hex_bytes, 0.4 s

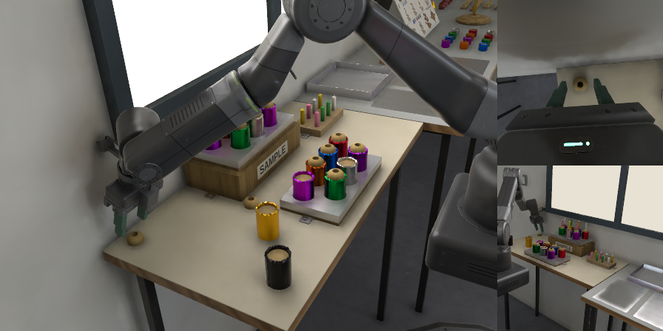R -272 556 761, -29 94 18, 53 0 85, 52. Base. Camera 607, -3 50 86, 100 7 0

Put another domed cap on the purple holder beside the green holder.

80A7F380980080080087B800800800
